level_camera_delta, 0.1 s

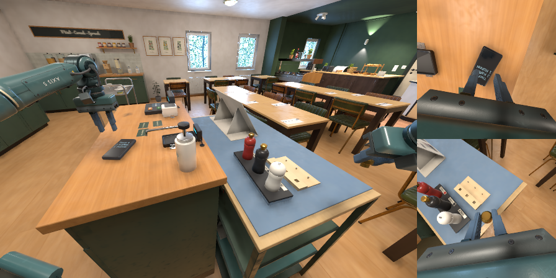R 400 222 274, 19 81 56, 95 -1 -30, 24. L -386 236 481, 1 100 1, -98 1 -20, 34. Base. Camera 1310, 0 51 86, 100 0 0

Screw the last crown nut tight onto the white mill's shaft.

R448518514509501498476 L500500500 B500500500
